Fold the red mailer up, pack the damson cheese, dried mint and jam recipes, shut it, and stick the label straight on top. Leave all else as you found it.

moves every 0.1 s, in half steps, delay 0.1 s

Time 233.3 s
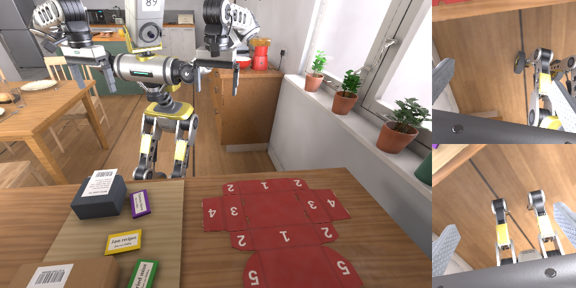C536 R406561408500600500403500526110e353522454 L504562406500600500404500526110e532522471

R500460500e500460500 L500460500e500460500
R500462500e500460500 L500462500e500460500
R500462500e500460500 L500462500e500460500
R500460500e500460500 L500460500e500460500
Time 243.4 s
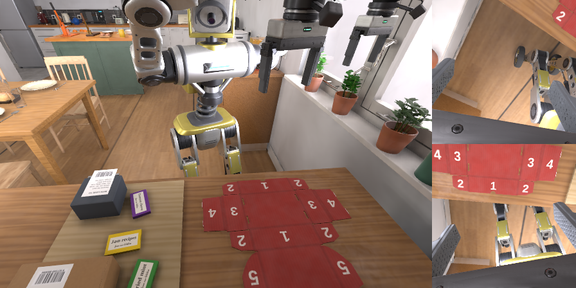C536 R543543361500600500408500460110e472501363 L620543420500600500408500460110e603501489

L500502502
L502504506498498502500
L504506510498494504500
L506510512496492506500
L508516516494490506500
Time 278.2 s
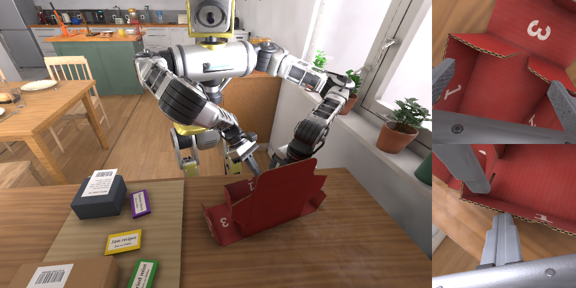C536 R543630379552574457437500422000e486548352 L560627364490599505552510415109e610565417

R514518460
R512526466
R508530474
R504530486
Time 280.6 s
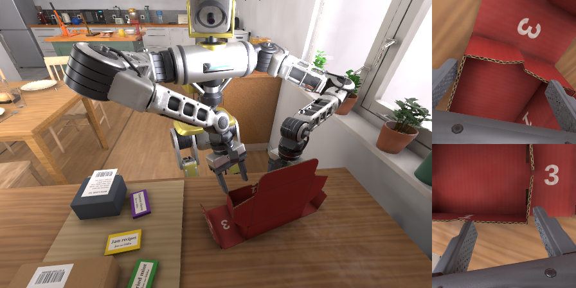C536 R518621355529594481417515447081e448530344 L560630363502599486553487416104e611566420

R449504412528518512522e440512506
R457508410526518512500e464512504
R463512418524516510500
R478510450516508506500
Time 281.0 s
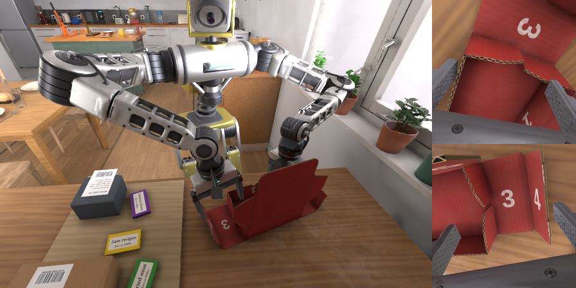C536 R508621336520598497409518462110e434534345 L560630363502599486553487416104e611566420

R494504482
R502502498500500502500
hold
hold
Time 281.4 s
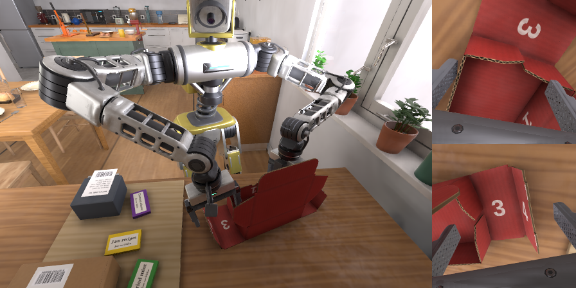C536 R506622332518598501408517465110e433536345 L560630363502599486553487416104e611566420

R504522492502498494500
R510540486506496486500
R518540492506496488500
R528532504
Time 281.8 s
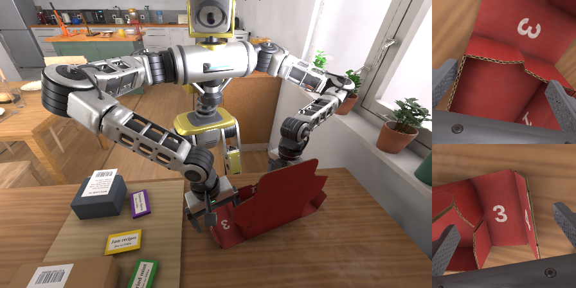C536 R507627331524597504410524464110e432539345 L560630363502599486553487416104e611566420

R530534510498500506500
R524542506496500514500
R518548504494500522500
R516552506494498524500
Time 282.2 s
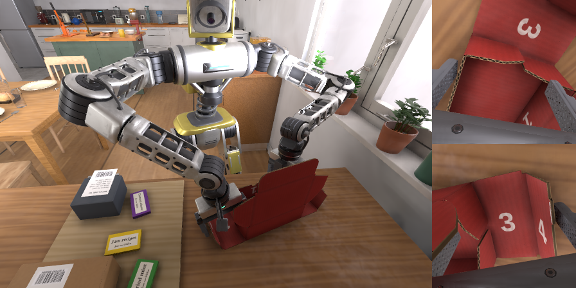C536 R512634332519598502408518464110e440543343 L561630363502599486554487417104e611566420

R518550510496496520500
R516540506500498516500
R510522502
R510510502500498504500
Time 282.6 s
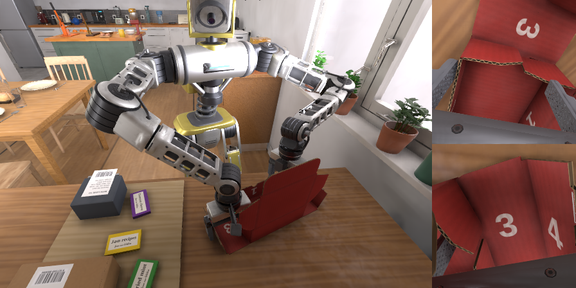C536 R515643334506600500407506463110e452547342 L561630363503599486554487417103e611566420

R514506504e514498500
R516502504e514494502
R512494502
R508484502
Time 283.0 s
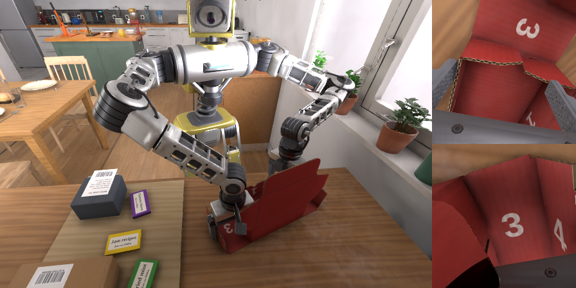C536 R517643334504600500407504462110e456547342 L561630363503599486554487417103e611566420

R506470500500502492500
R508462500498502484500
R512456502500502476500
R516454504502502470500
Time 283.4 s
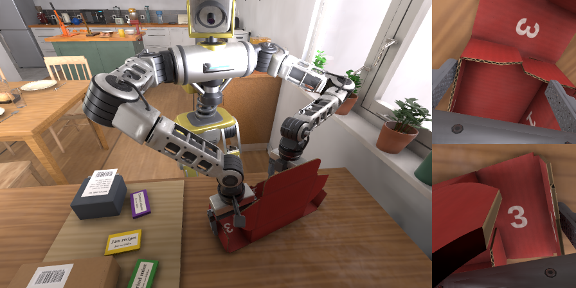C536 R518636335513599499408511463110e452543342 L561630363503599486554487417104e611566420

R516460504502500472500
R514472504502500478500
R514478502502502480500
R516478502502504480500
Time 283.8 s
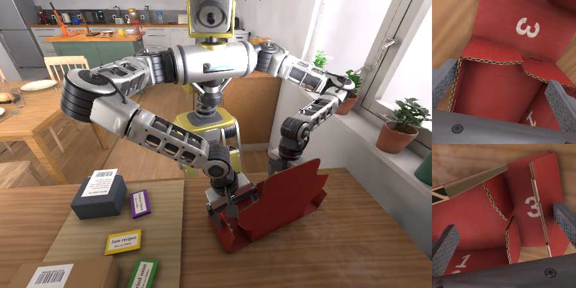C536 R521628336531595500411529464110e442541343 L561630363503599486554487417103e611566420

R518476504504504474500
R524472508506502466500
R524474508506504462500
R520480506506506464480
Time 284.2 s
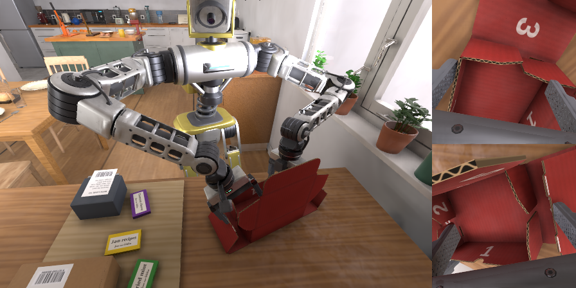C536 R525622338551586502419549467110e434543344 L561630363503599486554487417103e611566420

R510490502506506466500
R500504498504504472463
R490520494500504486500e482514506
R486534492496504502485e500502500 Le496512500
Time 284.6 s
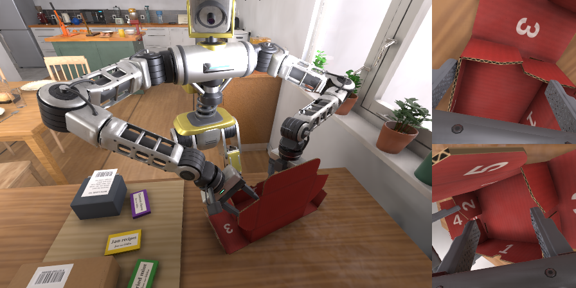C536 R526620338569572502431567472058e425549346 L561630363503599486554487417103e611566420

R492540488494502514500e522494492
R496544486490500522500e536494488 Le496510500
R498532490484504526500
R500518496478508524500
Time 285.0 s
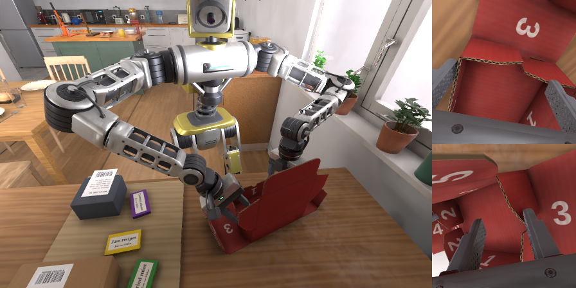C536 R525629336561579496424557469045e428548345 L561630363502599486554487417103e611566420

R502512496474510522500
R502510496472510520493
R502510498472508518500
R500510498472508516495
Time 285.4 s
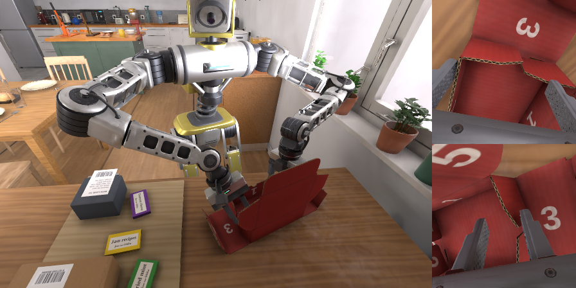C536 R525631336547585476414538465038e435550344 L561630363502599486554487417103e611566420

R498510496470508516500
R496510496468506516492
R496512496468504516500
R496512494472504516493e546512498 L496526508512500508503
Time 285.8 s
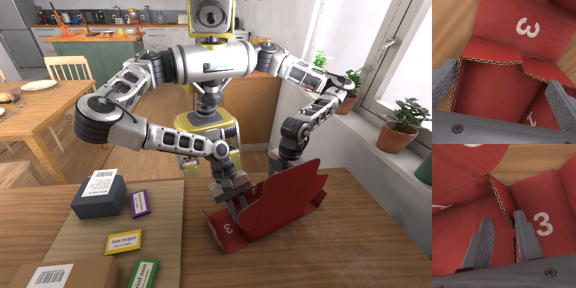C536 R524632336536581454409519463025e442554343 L561630363503599486554487417103e611566420

R494514492476502514500e542510500 L496516512
R496516492482502514496 L496504512512500506504
R496518496490502512500 L496482512
R496516498494500508500 L498464508
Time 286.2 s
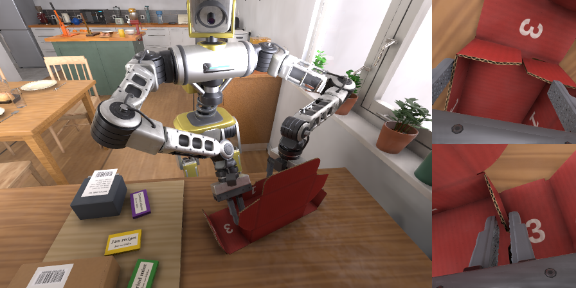C536 R523635335526576441407503463014e451556343 L560630365501599489554490416110e611566420

R496512500 L500466502e504492502
Le500504502
hold
hold
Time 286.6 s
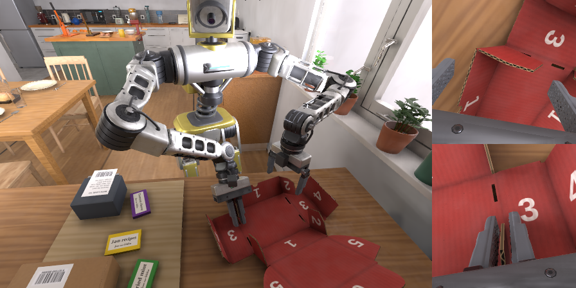C536 R522637335525575439407500463014e453558343 L560625365500600491554493416110e612565420

hold
hold
R500500500
R500500502
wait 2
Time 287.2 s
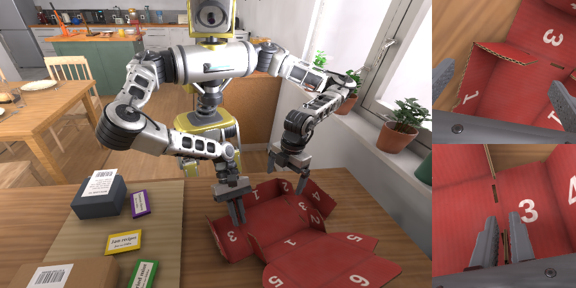C536 R522637335525576439407500463014e453558343 L560625365500600492554493416110e612565420

R500500500
hold
R498502500500500502497 L502500500498508500500
R496504498 L508498500498522500500
R498506498500500500497 L512496502498532498500
R498510500 L512494502496536498500
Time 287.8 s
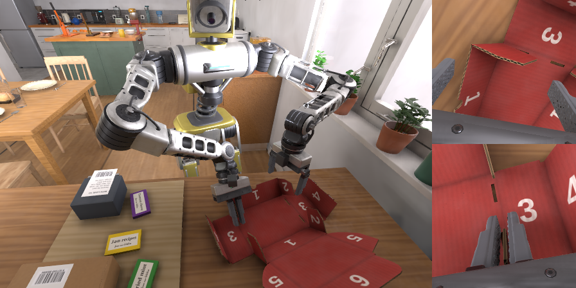C536 R522637335524576439407500463011e453558343 L561625365499600491548492412110e612564421

R498512500500500500497 L512494502496536500500
R498514500 L512496502498536500500
R496522500 L512496502498536498500
R496528502 L512496500496536498500
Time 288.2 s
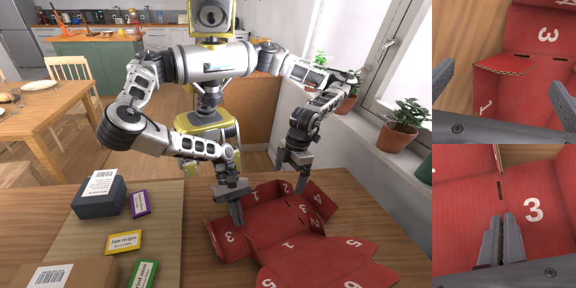C536 R522638335524575439407500463002e453558343 L563623366497599489522490403110e615563424

R496536502 L512496500496534498500e510488512
R494540504500500500507 L514496500498534498500e510488512
R492542506 L514496498498536498500e508488510
R492540506 L514496498498536498500e508492512
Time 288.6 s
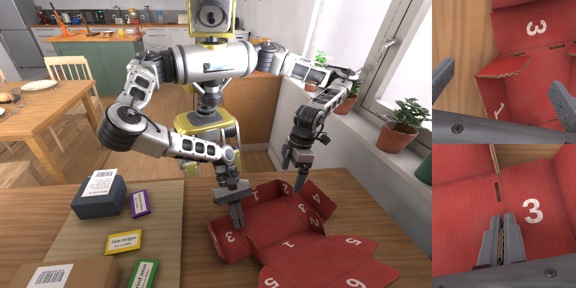C536 R522640334524576439407500463003e453559343 L566622366496599487496487401110e617561427

R494538502 L514498498498534500500
R494538500 L514500496498534500500
L516500494498536498500
R494536498 L520500490498536498500
